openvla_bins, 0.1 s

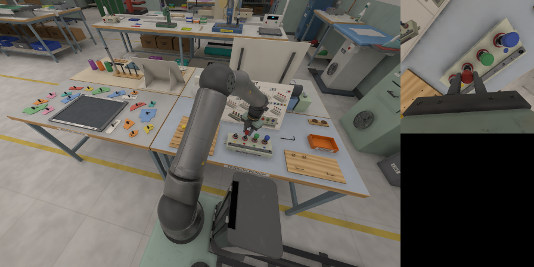R 284 -8 831, 0 64 77, 62 60 -50, 27. Base. Camera 735, 0 -64 -77

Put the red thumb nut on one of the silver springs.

128 129 129 128 128 128 49 128 128 128
